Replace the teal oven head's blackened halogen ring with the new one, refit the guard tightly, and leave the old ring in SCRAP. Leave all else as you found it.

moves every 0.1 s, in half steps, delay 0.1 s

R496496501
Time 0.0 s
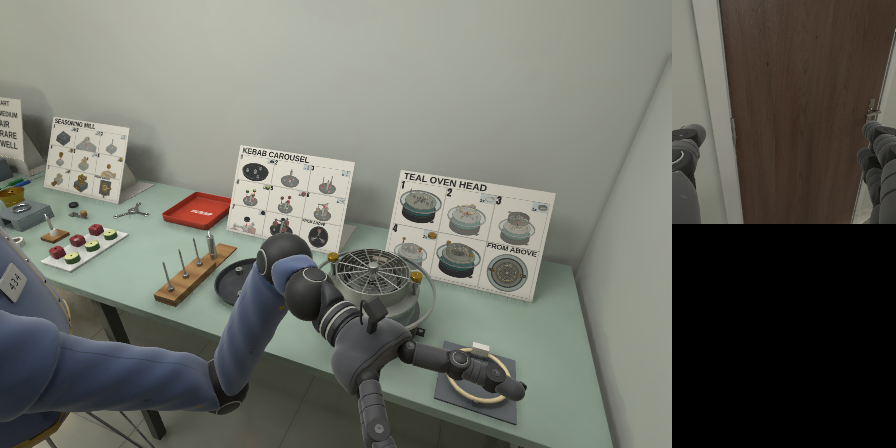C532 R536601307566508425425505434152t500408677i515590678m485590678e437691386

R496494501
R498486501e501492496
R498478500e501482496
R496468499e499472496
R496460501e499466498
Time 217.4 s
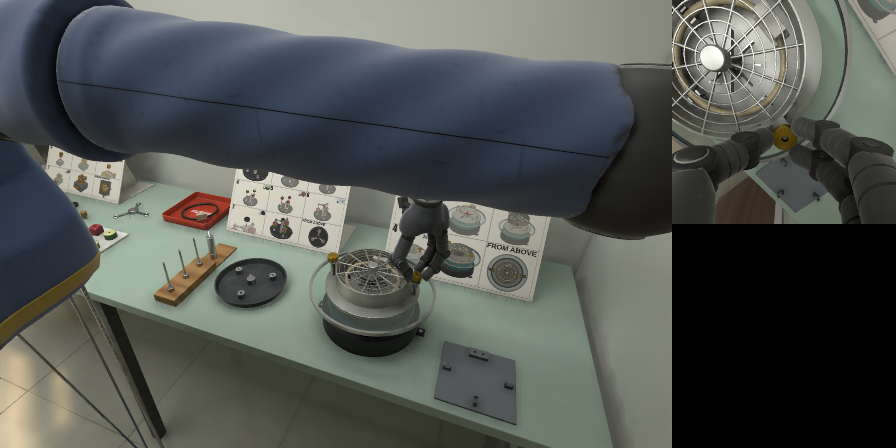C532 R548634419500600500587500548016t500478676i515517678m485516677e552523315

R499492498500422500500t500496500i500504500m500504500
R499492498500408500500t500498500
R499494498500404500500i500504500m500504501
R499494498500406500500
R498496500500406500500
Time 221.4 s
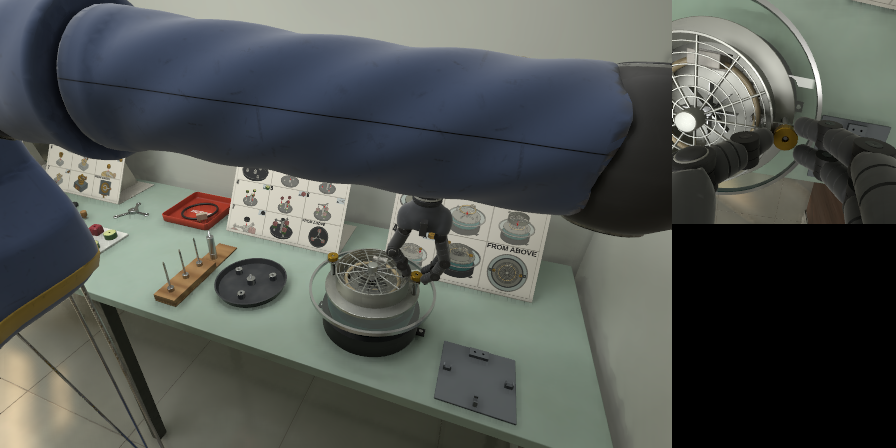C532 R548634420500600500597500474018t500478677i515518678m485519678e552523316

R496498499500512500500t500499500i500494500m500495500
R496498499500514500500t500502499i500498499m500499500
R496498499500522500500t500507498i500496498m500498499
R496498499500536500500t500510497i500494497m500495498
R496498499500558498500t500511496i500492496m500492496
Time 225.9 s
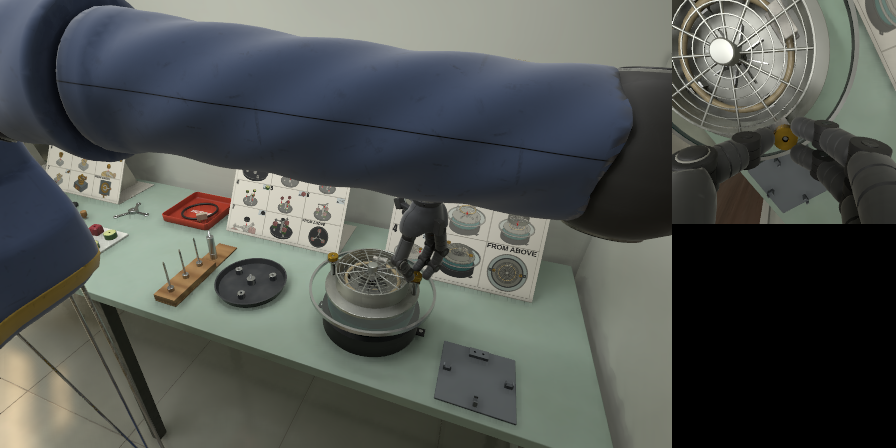C532 R548634419500600500578500563016t500478677i515517678m485518678e552523314

R499492498500408500500t500496500i500504500m500505500
R499494498498404500500t500498500i500503500m500503500
R499496498500404500500i500505500m500503500
R498496500500406500500
R498496500500406500500t500499500e501494502
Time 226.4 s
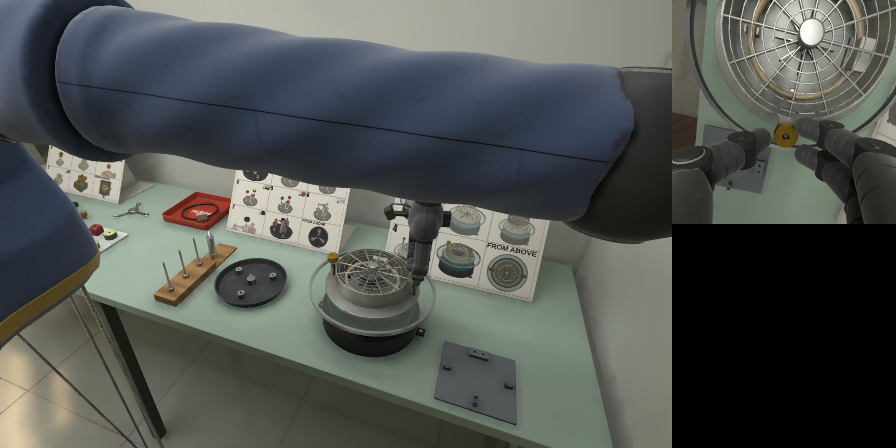C532 R548633419500600500503500600024t500475676i515522678m485523678e552523314

R498496500500406500500i500502500
R498496500500406500500
R496498499500406500500
R498496500500404500500
R500496500500402500500
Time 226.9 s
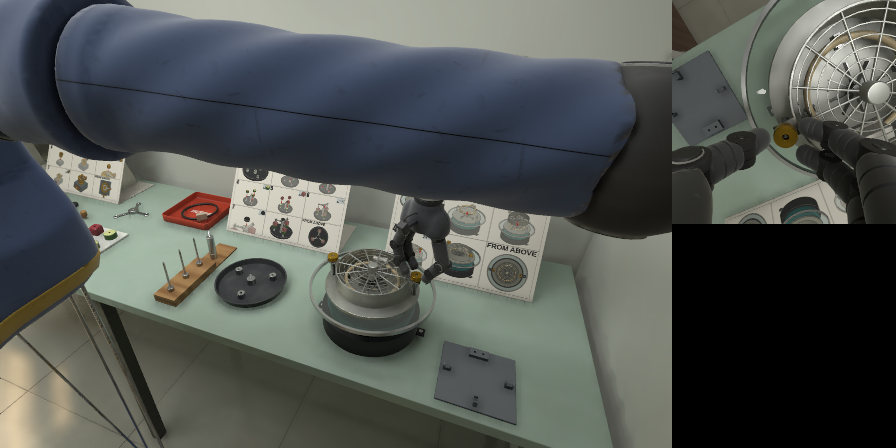C532 R549633419500600500424500565026t500475676i515524678m485524678e552522314

R498496501500402500500
R496496501500402500500
R496496501500402500500
R498498500500402500500
R498498500500402500500
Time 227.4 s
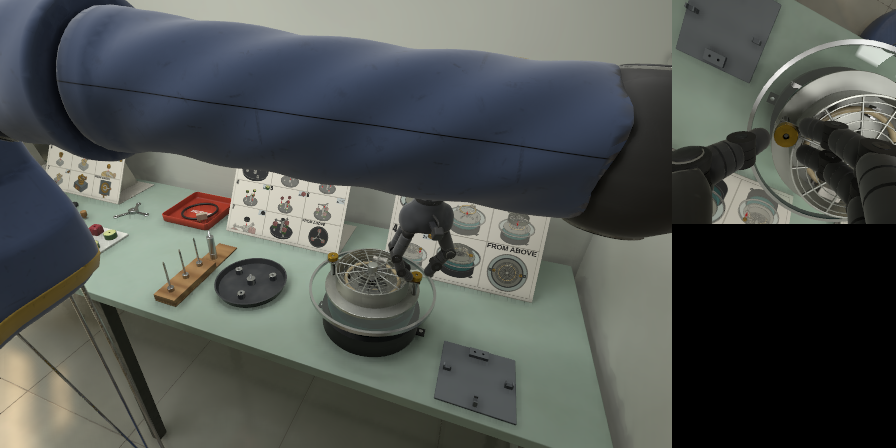C532 R549633420500600500402500480026t500475676i515524678m485524678e552523315

R496496501500402500500
R494496501500402500500
R496496501500400500500e502492500
R496496499500402500500
R496496499500398500500
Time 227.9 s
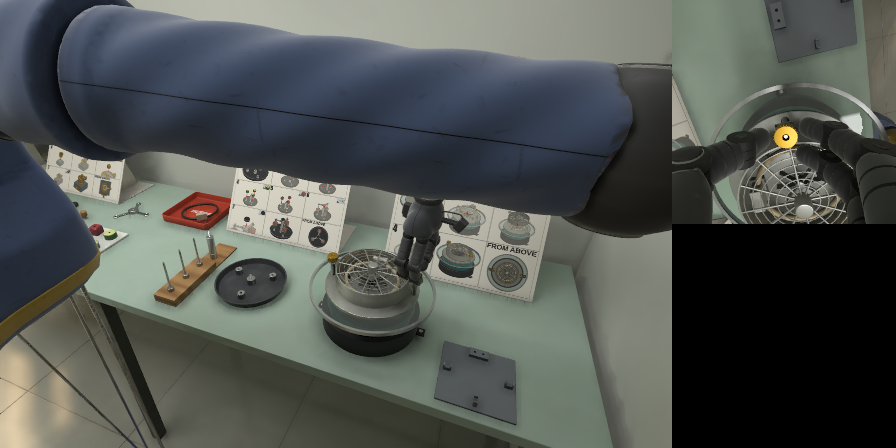C532 R549633420500600500455500411026t500475676i515524678m485524678e552522316

R494498499500398500500
R496496499500402500500
R496496499500402500500
R494498499500402500500
R495500497500402500500
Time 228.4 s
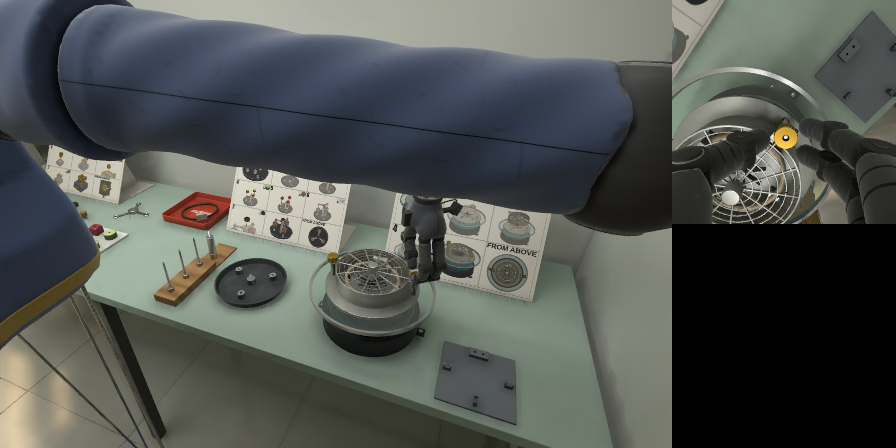C532 R548633420501600500545499411026t500475676i515524678m485524678e552523316

R497500497500402500500
R497500497500402500500
R497500497500414500500
R497498497500432500500
R496496499500458500500
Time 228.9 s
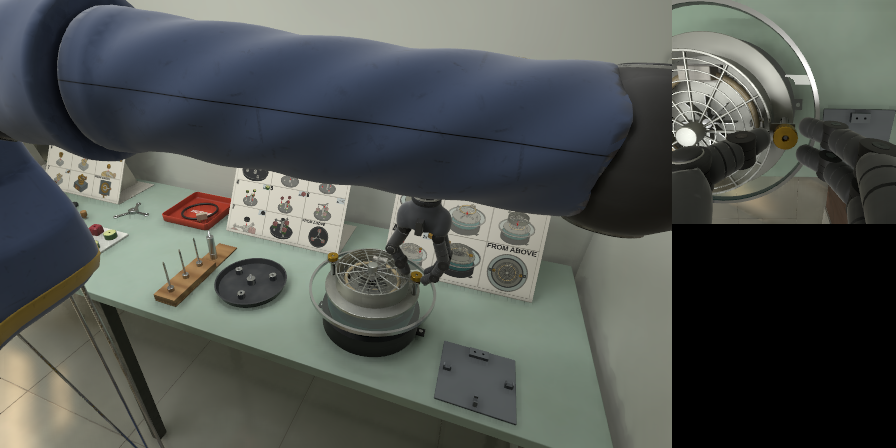C532 R548634420501600500596499471026t500475676i515524678m485524678e552523315

hold
R498498500
R498498500500500500500
hold
Rt500501500i500499500m500499500
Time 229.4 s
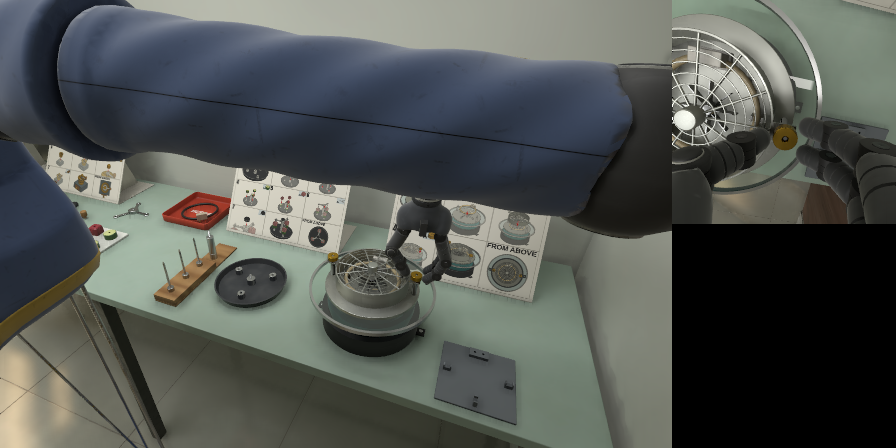C532 R548634420501600500598499479026t500475676i515524678m485524678e552523315

R497496497500504500500t500504500i500495500m500496500
R497496497500506502500
R496496499501508502500t500504500i500495500m500496500
R498496500502510500500t500504500i500495500m500496500
R498498500500510500500t500504500i500495500m500496500
R496498499500510500500t500499500i500495500m500496500
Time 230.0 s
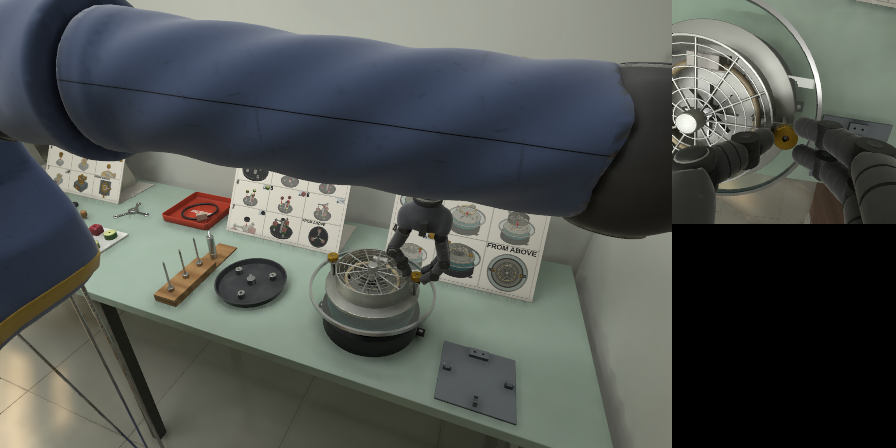C532 R548634420500600500596500472016t500479677i515518678m485518678e552523315

R496498499500510500500i500500499m500500501
R496498499500512500500t500508498i500495498m500496499
R496500499500524500500t500517494i500489496m500490496
R496500499500538500500t500519492i500487495m500487494
R498500500498560500500t500519492i500486495m500486494
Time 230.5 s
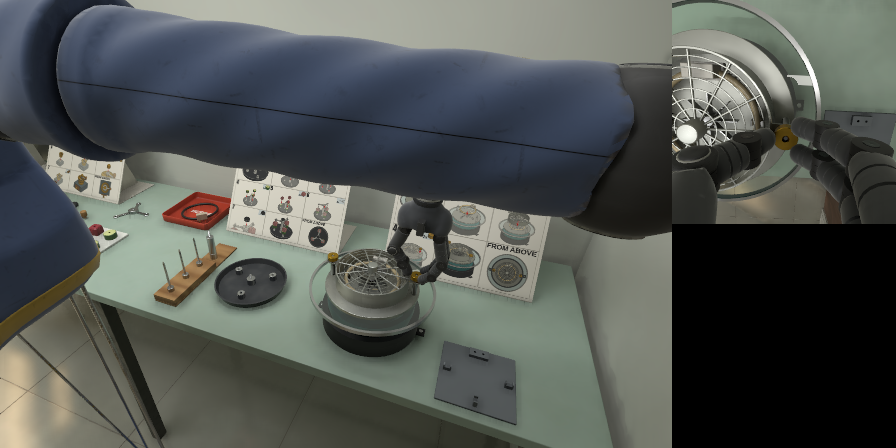C532 R548634420500600500590501457012t500481676i515515678m485517678e552523315

R498502500498582500500t500520491i500484494m500485494
R500502500500596498500t500522490i500482493m500483493
R500502498500600498500
R499502498498600500500e501496502
R496506499498600500500t500513494i500487494m500486494
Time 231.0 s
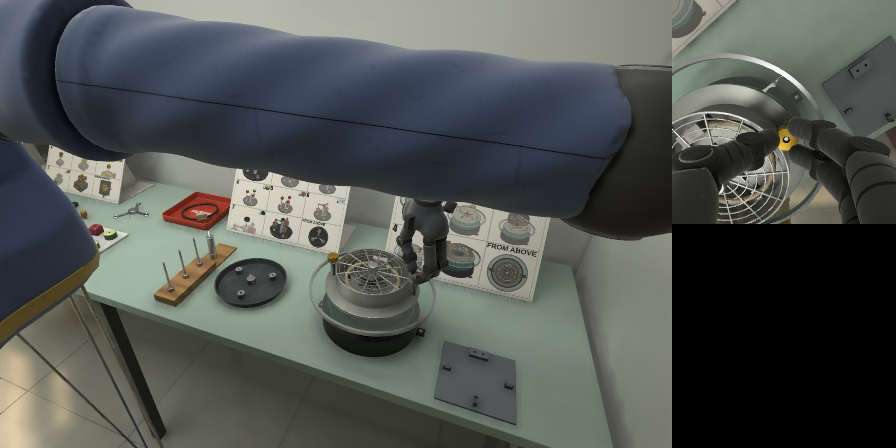C532 R549633420500600501532501405000t500490672i515511676m485515677e552523315

R496506499498598500500
R496506499500598500500t500514494i500486494m500484494
R496506499500600500500
R496506499498600500500
R496506499498598501500
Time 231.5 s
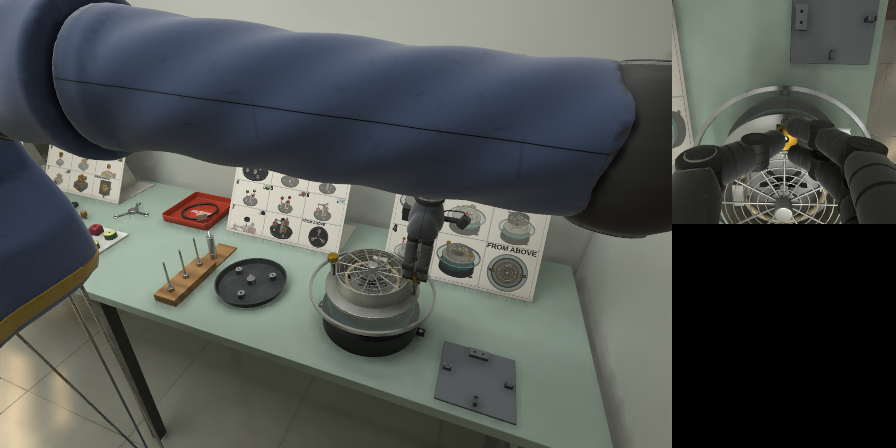C532 R549633420500600501445501417000t500490673i515511677m485515677e552523315

R496506501498598501500
R496506501500600500500
R496506501500600500500
R498506500500598500500
R498506501498600500500
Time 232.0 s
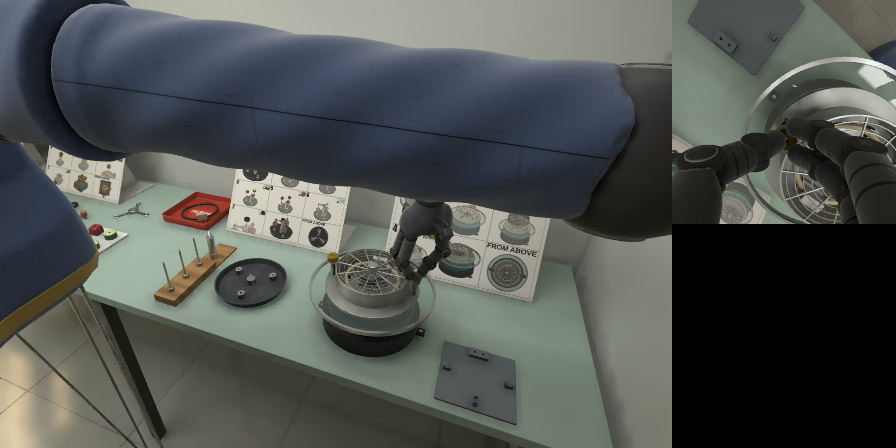C532 R549633419500600500400500493000t500490673i515511677m485515677e552523314

R498506501500600500500
R498506501500598500500
R498506500500600500500
R498506501500600500500e502494500
R500506500500596500500
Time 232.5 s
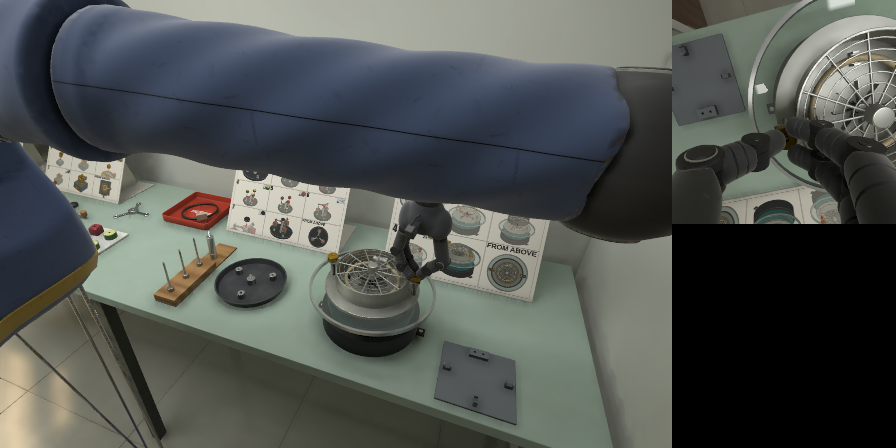C532 R548633419500600500427500568000t500490673i515511677m485515677e552524315

R500506500502596500500
R500506500502588500500
R500506500500576500500
R500506500500574500500
R500506500500572498500
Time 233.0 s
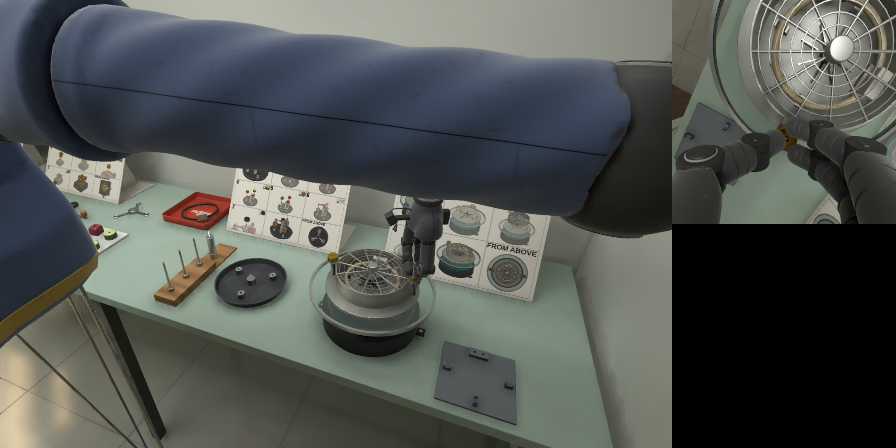C532 R548633419499600500497500600000t500490673i515510677m485515677e552523315

R500506498500558498500
R499496498500480500500
R499498498
Rt500515492i500487493
hold
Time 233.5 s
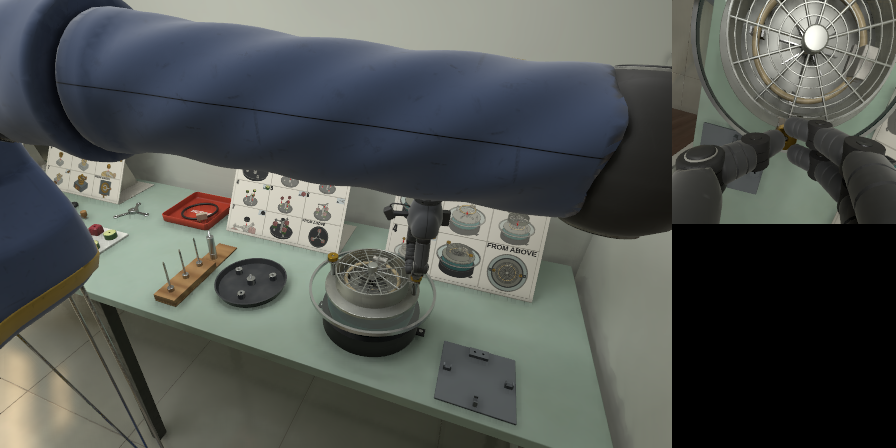C532 R548633419499600499514501599000t500489673i515509677m485514677e552523315

hold
R496496499500500500500
hold
hold
hold
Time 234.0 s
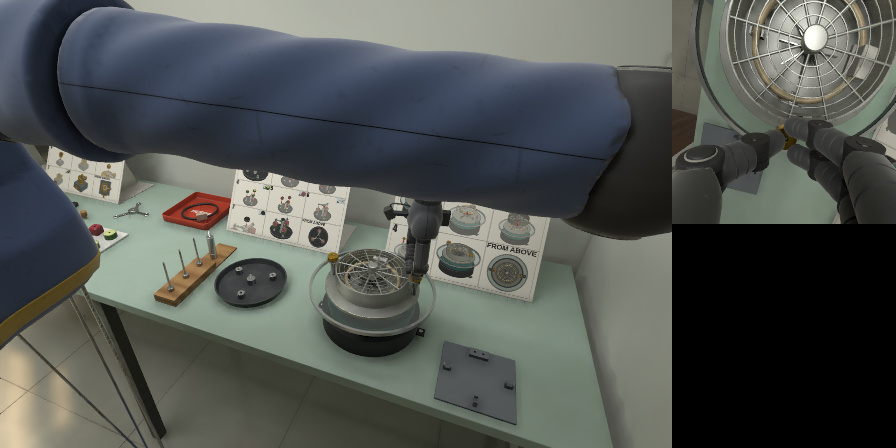C532 R548633419499600499515501599000t500490673i515509677m485514677e552523315

Rt500514492i500488493m500485493
R497498497t500501498i500501498m500497497
R499498498t500479503i500522501m500517501
R499498498t500465504i500535502m500530501
Rt500462504i500532502m500531502
Rt500479500m500518500
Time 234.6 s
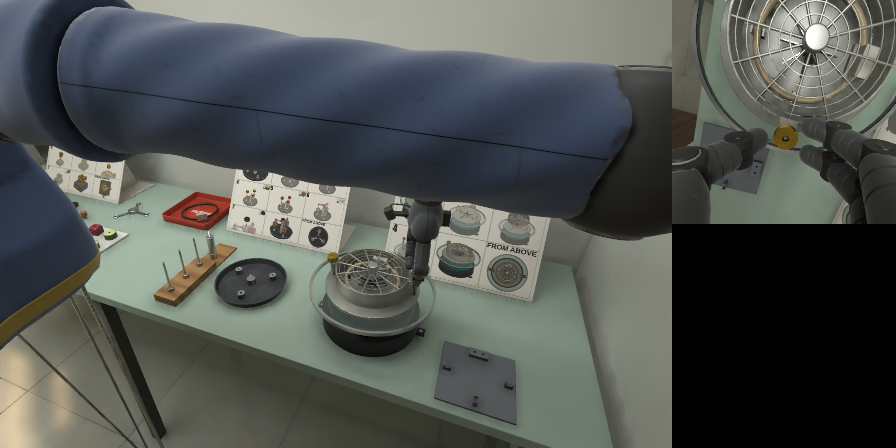C532 R548633419499600499514501599045t500465677i515533678m485534678e552523315

Rt500493500m500507500
hold
Rt500501500
R496496499
R496490499
R496470499
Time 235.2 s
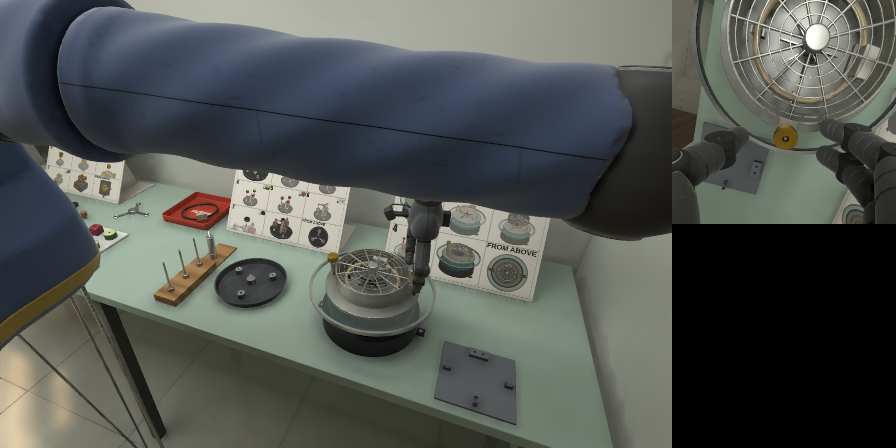C532 R548633419499600499514501599070t500453676i515545678m485546678e552523315

R498450500503500497500
R499436498506500493500
R499428498507500487500
R500426500511500480500
R501434502517498471500
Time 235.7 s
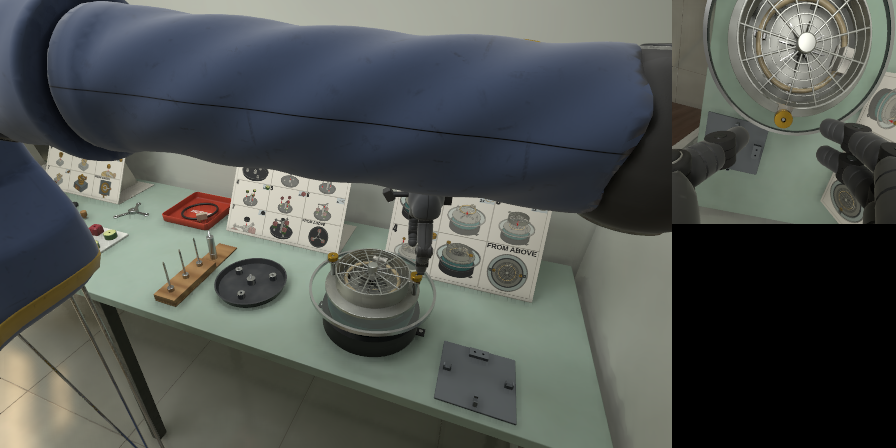C532 R548619419506600504514495599070t500453676i515545678m485546678e551519311

R505440503521500462500
R507446506524500459500
R507450506524500459500
R505452505525500457500
R503452505524500459500
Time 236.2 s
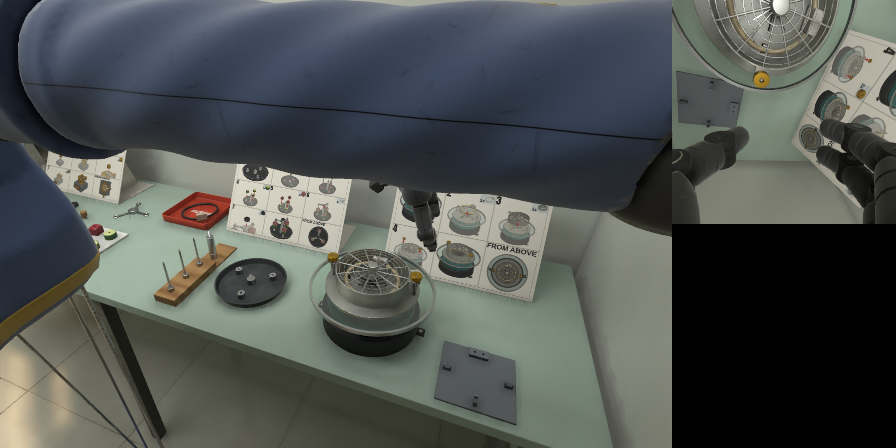C532 R552602421543587525507469595070t500453676i515545678m485546678e548513300

R503456505523500462500
R503462503520500468500
R501468502517500471500
R500474502514500477500
R499480504510500482500
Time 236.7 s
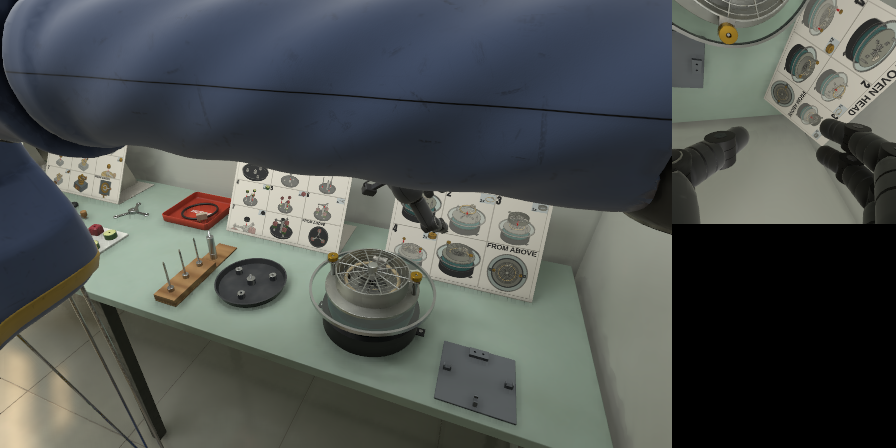C532 R554593423564567537497454589070t500453676i515545678m485546678e546511296

R500484502507500487500
hold
hold
R492496500
hold
hold
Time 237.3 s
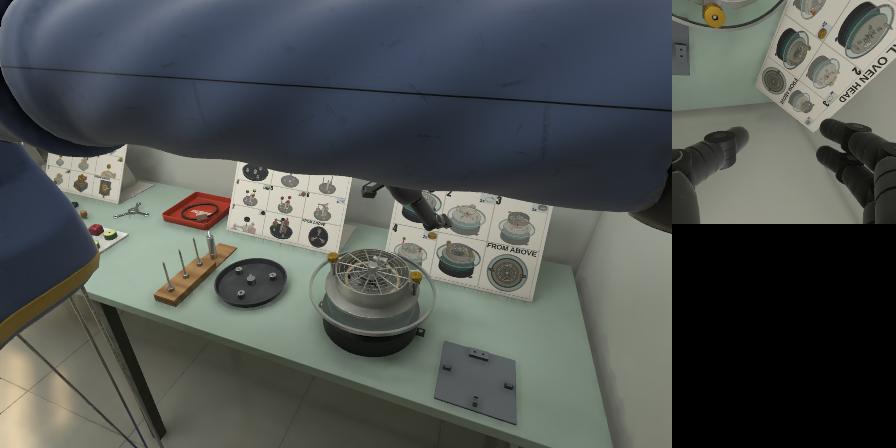C532 R555591423569561539493451587070t500453676i515545678m485546678e546510295

hold
hold
R492496500
hold
hold
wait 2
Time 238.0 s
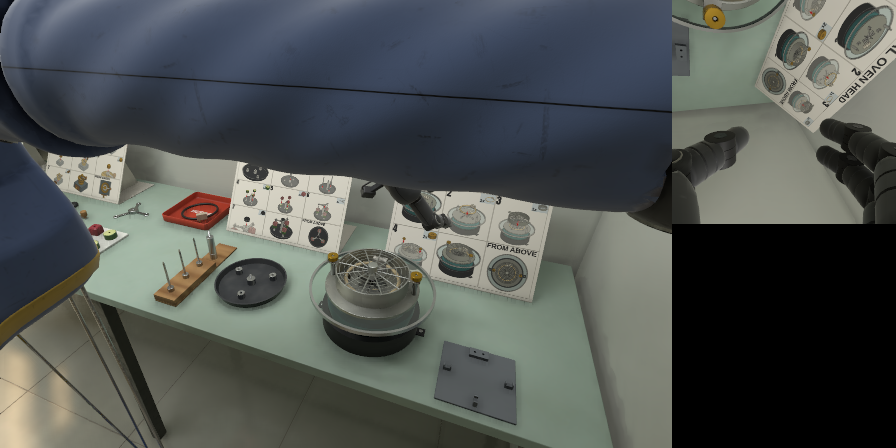C532 R555591423569561539493451587070t500453676i515545678m485546678e546510295

hold
hold
hold
hold
hold
